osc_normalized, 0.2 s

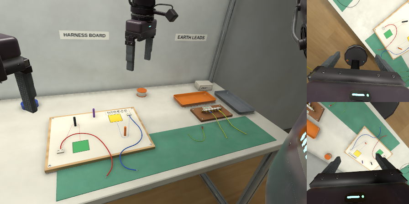R 467 -399 281, 0 0 -100, 0 100 0, 110. L 512 -1 283, 0 0 -100, 0 -100 0, 110. Camera 225 116 478, 28 -81 -52, -92 -39 11

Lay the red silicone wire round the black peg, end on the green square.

[-0.002, -0.001, -0.001, 0.000, 0.000, 0.000, -0.27, 0.000, 0.003, 0.002, 0.000, 0.000, 0.000, -1.00]
